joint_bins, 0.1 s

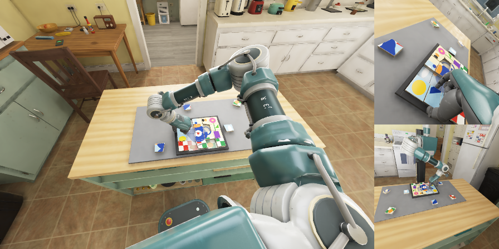R joints 95 26 -118 102 -94 96 -3, 467 -118 36, 2 8 -100, -18 -98 -8, 31, tips 15 15 125, 15 78 125, 6 45 63, -10 43 56, -22 42 50. Torso joints 656. Base. Camera 123 -27 578, 55 -19 -81, -33 -94 0

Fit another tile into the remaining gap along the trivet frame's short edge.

128 128 128 128 128 128 128 85 128 128 128 128 128 128 128 127 131 128 127 129 128 128 129 128 128 128 128
